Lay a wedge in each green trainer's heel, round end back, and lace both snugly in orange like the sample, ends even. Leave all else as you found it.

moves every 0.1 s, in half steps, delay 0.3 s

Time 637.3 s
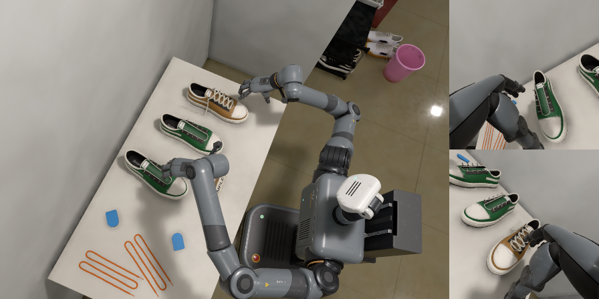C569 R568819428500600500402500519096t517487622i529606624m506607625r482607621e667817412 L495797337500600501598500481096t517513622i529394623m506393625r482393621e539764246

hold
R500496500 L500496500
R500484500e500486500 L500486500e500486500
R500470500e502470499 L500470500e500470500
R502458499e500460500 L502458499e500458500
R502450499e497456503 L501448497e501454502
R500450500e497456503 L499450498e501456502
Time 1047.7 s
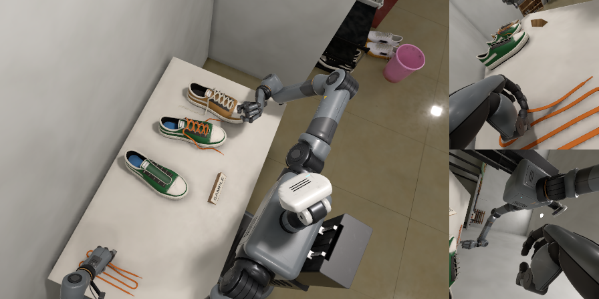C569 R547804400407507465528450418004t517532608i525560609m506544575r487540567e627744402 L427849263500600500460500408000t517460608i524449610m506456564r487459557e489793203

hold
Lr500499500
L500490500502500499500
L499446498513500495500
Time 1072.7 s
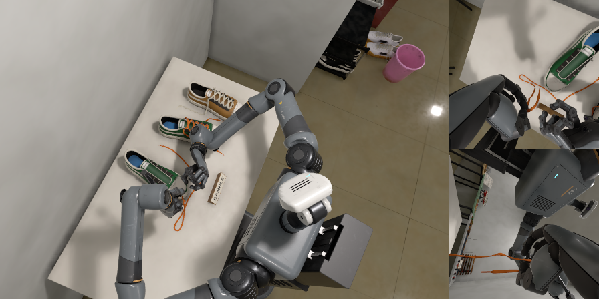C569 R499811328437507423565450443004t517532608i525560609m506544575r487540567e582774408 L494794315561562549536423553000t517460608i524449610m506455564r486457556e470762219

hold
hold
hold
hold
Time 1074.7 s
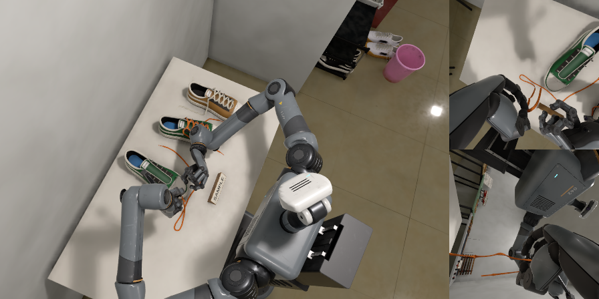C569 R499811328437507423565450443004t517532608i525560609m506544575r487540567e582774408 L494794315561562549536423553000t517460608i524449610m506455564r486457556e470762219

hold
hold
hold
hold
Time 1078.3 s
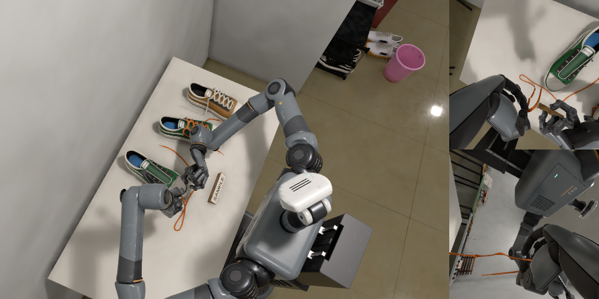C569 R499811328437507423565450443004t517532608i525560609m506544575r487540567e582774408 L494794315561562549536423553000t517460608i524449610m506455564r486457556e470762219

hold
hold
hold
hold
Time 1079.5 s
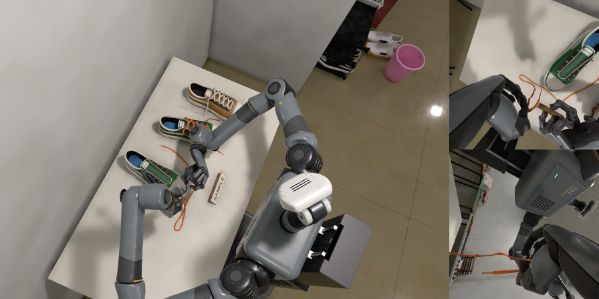C569 R499811328437507423565450443004t517532608i525560609m506544575r487540567e582774408 L494794315561562549536423553000t517460608i524449610m506455564r486457556e470762219

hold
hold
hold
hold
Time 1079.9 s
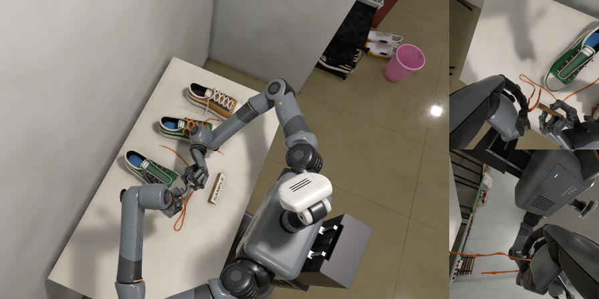C569 R499811328437507423565450443004t517532608i525560609m506544575r487540567e582774408 L494794315561562549536423553000t517460608i524449610m506455564r486457556e470762219

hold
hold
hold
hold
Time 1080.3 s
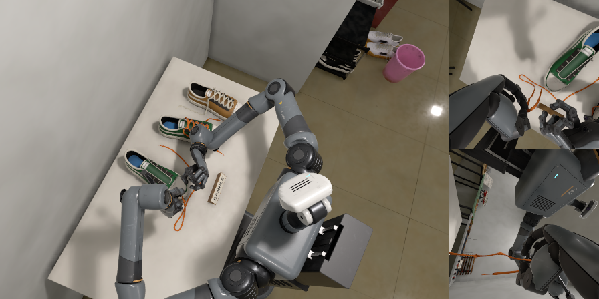C569 R499811328437507423565450443004t517532608i525560609m506544575r487540567e582774408 L494794315561562549536423553000t517460608i524449610m506455564r486457556e470762219

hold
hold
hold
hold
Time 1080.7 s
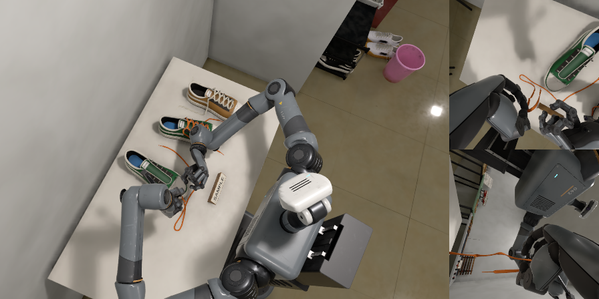C569 R499811328437507423565450443004t517532608i525560609m506544575r487540567e582774408 L494794315561562549536423553000t517460608i524449610m506455564r486457556e470762219

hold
R480500488
R463500476
R461500470
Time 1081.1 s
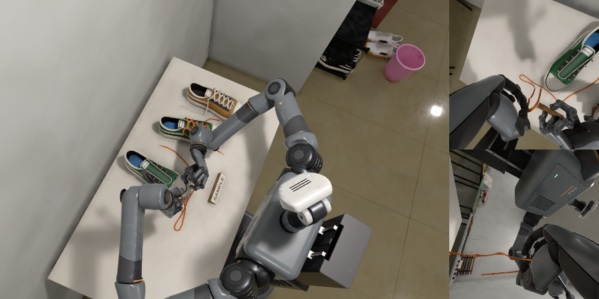C569 R499811328437507423565450443004t517532608i525560609m506544575r487540567e582774408 L494794315561562549536423553000t517460608i524449610m506455564r486457556e470762219

R469500471
R478502476
R486502480
R491500488
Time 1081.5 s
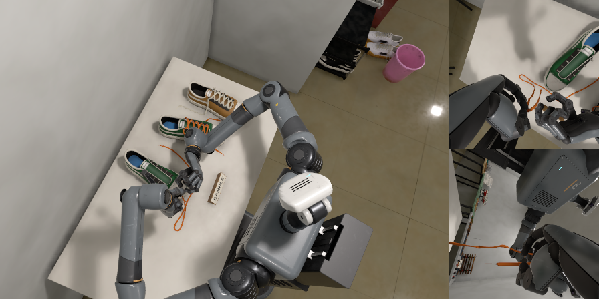C569 R492811323437507423565450443004t517532608i525560609m506544575r487540567e575778406 L494794315561562549536423553000t517460608i524449610m506455564r486457556e470762219

hold
hold
hold
hold
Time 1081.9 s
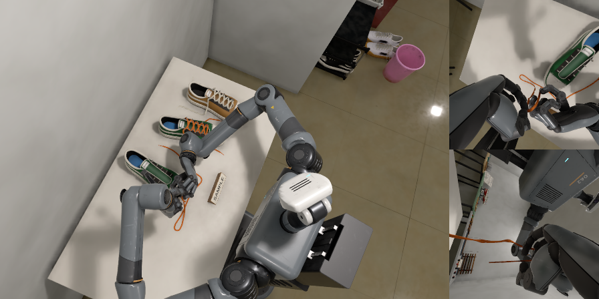C569 R489811319437507423565450443004t517532608i525560609m506544575r487540567e573779405 L494794315561562549536423553000t517460608i524449610m506455564r486457556e470762219

hold
R501500502
R501502502
hold
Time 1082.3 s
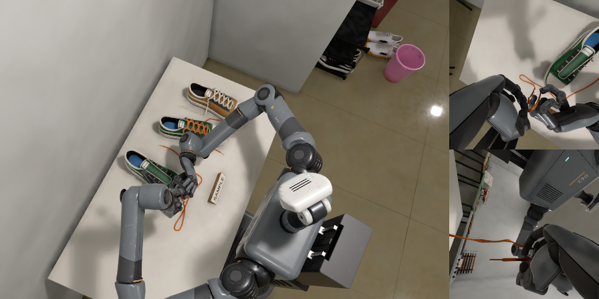C569 R489811319437507423565450443004t517532608i525560609m506544575r487540567e573779405 L494794315561562549536423553000t517460608i524449610m506455564r486457556e470762219

hold
hold
hold
hold
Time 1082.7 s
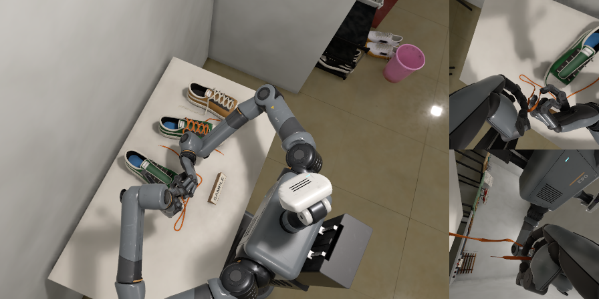C569 R489811319437507423565450443004t517532608i525560609m506544575r487540567e573779405 L494794315561562549536423553000t517460608i524449610m506455564r486457556e470762219

hold
hold
hold
hold
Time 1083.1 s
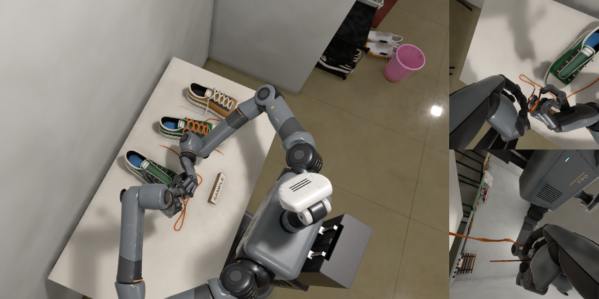C569 R489811319437507423565450443004t517532608i525560609m506544575r487540567e573779405 L494794315561562549536423553000t517460608i524449610m506455564r486457556e470762219

hold
hold
Rt500502500i500497500
Rt500504500i500495500 Lt501494497
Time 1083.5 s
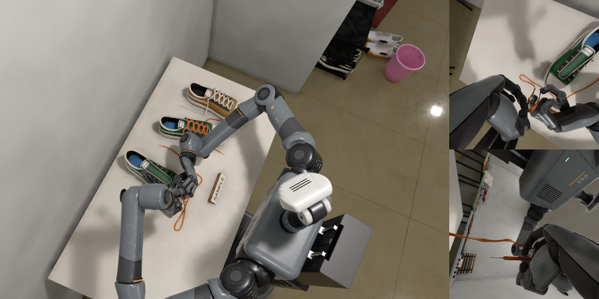C569 R489811319437507423565450443004t517532608i525560609m506544575r487540567e573779405 L494794315561562549536423553000t517460608i524449610m506455564r486457556e470762219

Rt500504500 Li500506496
Rt500504500i500495500
Rt500503500i500495500
Rt500503500i500495500
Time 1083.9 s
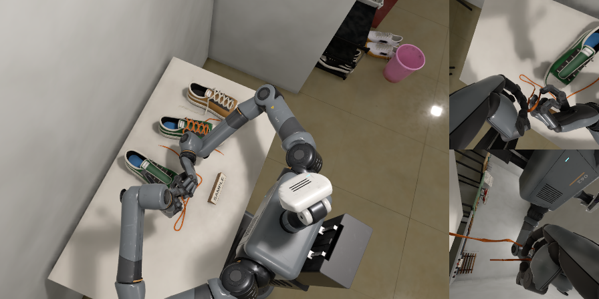C569 R489811319437507423565450443000t517534608i525557609m506544575r487540567e573779405 L494794315561562549536423553000t518460608i524449610m506455564r486457556e470762219

Rt500504500i500495499
Ri500495499
R500500500504498499500t500505499i500495498
R501502502523492500500t500502498i500497498 L498508494499502496500
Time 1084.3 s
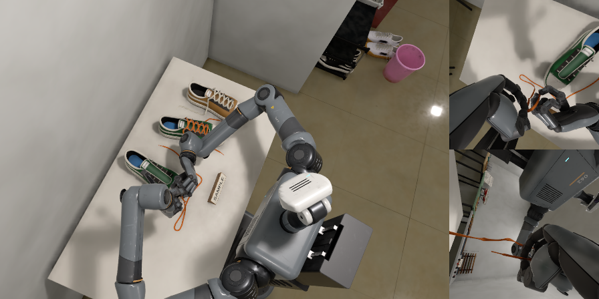C569 R489811319437507423565450443000t517537608i524552610m506544575r487540567e573779405 L494794315561562549536423553000t518460608i524449610m506455564r486457556e470762219

R501504502542486499500t501505497i500495497m500500498r500500498e478436509 L496514489497504493500
R499506503551482499500t501506497i500494496m500500497r500500497 L492518486496504491500
R498508501555482498500 L492522484496504489500
R499510503555482498500m500500497r500500497 L492524484496504491500
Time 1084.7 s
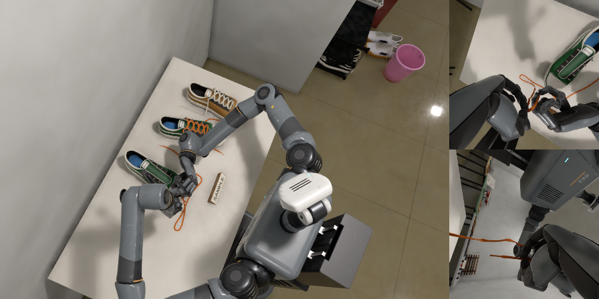C569 R489812320440516422567457440000t517538608i524551609m506544575r487540567e571772406 L494795314562561548535423553000t518460608i524449610m506455564r486457556e471763218

R501512502553482499500m500500497r500500497 L492528486495504491500
R501514504552482497500m500500497e458424480 L490532487495504491500
R501516504554482496500m500500497r500500497e452420469 L491536488496504491500
R500518504555480498500m500500497 L489540489496504491500
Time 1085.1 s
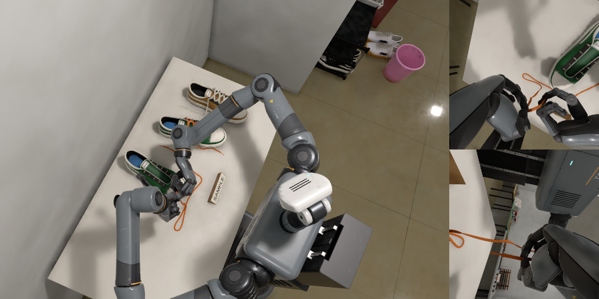C569 R489815320450548427575481436000t518539608i524550609m506544571r487540563e563757405 L493799311568558544531422554000t518460608i524449610m506455564r486457556e472765217

R500518504555482498500m500500497r500500497 L489542489495506491500
R501518504553482499500m500500497r500501497 L490544491495506491500
R501520504553482499500m500500497 L492544495496504491500
R501520502555482498500 L490544497496502491500
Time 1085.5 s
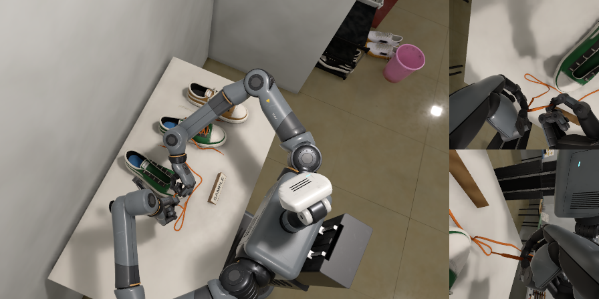C569 R489820322460574446583504444000t518539608i524550609m506544568r487540560e553741397 L491808308574554540527422556000t518460608i524449610m506455564r486457556e472769216

R501522502554482496500m500501498r500501499 L491546499496504491500
R501528504552482497500 L493552503495504491500
R503534507553482499500r500502499 L492558507495504491500
R504542511553482499500e452476398 L494564513496504491500
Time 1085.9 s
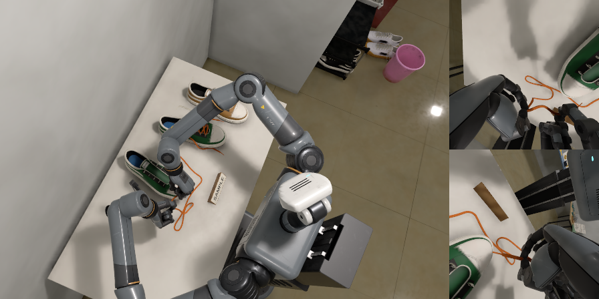C569 R490825324467592479590524464000t518539608i524550609m506544564r487541557e541729383 L488818307580549535523422558000t518460608i524449610m506455564r486457556e472774218

R503548514553482499500 L496568517496504491500
R504550516553482499500 L497568520495504493500
R503548514549484498500e463530416 L497562520495504493500
R503530507530490499500e478528455 L499538513
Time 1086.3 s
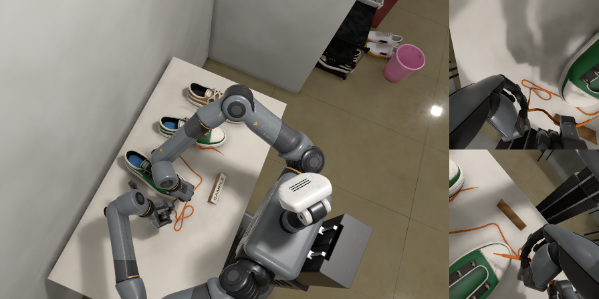C569 R491833327469595508594532485000t518539608i524550609m506545563r486543556e531725362 L487830309584545531519422560000t518460608i524449610m506455564r486457556e472781225

R501510504511496500500e492512486
hold
hold
R501500497
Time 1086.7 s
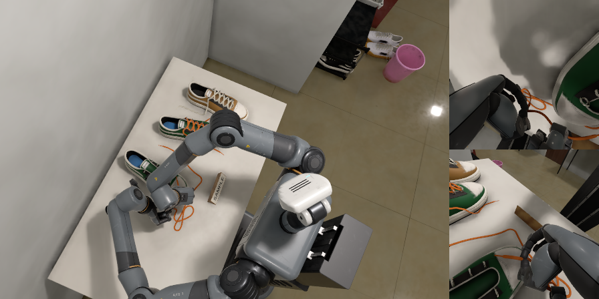C569 R491841330468589532595532503000t518539608i524550609m506545563r486543556e526729350 L486841312586542528518423562000t518460608i524449610m506455564r486457556e473785230

hold
L498500501
R499500498
L500498500
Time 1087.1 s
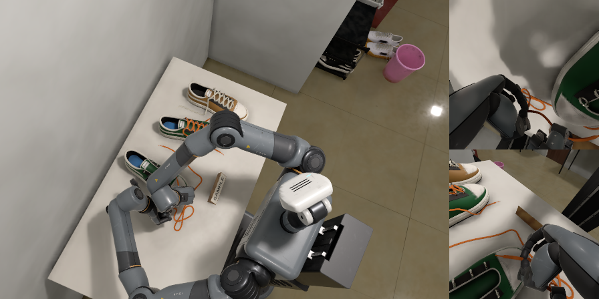C569 R491841330468589532595532504000t518539608i524550609m506545563r486543556e526729350 L487841312586542528518423562000t518460608i524449610m506455564r486457556e473785230

hold
hold
hold
R501504504508486505500e499502496 L499502503
